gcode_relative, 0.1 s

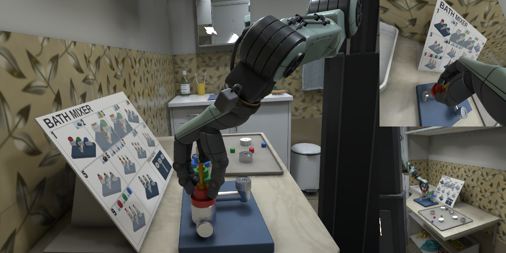R 750 -135 118, 0 0 -100, -6 -100 0, 24, tips 20 34 148, 31 77 150, 8 77 150, -14 52 67. Base. Camera 1104 140 337, -75 -62 -23, -63 78 -7

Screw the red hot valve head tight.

G91 G1 X0.0 Y0.0 Z0.0 A0.0 B0.0 C-1.0 S9.6
M100 (thumb) -0.6 -4.9 1.0
M100 (index) -0.1 2.3 0.5
M100 (middle) 0.1 2.9 0.9
